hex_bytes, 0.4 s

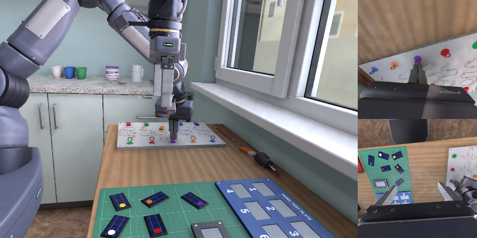R -33 94 523, 0 100 0, -22 0 98, 110. L 0 262 744, 4 97 26, -99 0 16, 1. Camera 282, 2 27 96, 100 -6 0

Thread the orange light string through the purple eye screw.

80080080080080080000083A7F37DE800800800FF4
